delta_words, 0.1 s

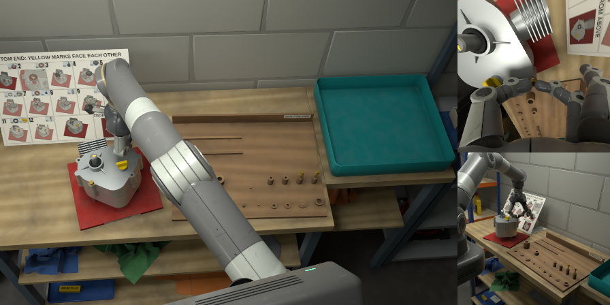R -235 1272 851, 0 100 0, 19 1 98, 4, tips 0 -15 158, 30 96 175, 0 12 160, -30 101 174. Base. Camera 1441, 4 84 54, 100 -4 0

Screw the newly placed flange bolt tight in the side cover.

R right 1 down 1 near 2 cw 27 close 4t500505497i500499501m500491495r500499500 B500500500
